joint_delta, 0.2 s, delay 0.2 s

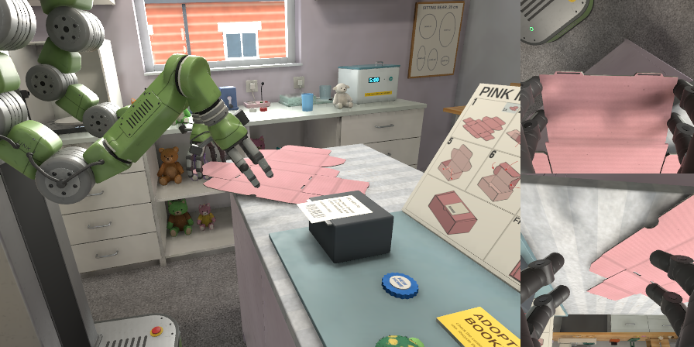R joints -4 -17 45 103 48 -126 -50, 518 -150 953, 49 9 -87, -19 98 0, 80, tips 18 -48 147, 18 48 146, -18 48 147, -18 -48 147. L joints -7 -37 72 77 59 -146 -59, 399 160 866, 0 -1 -100, 56 83 -1, 117, tips 18 68 147, 18 -66 147, -18 -67 147, -18 69 147. Torso joints 704. Base. Camera 441 -850 1208, 12 93 -35, 99 -14 -5

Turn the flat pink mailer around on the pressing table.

R500500500500499500500501t500500500i500500500m500500500r500500500 L609554442526531458229485t500491502i500514502m500515503r500483504 B500500500
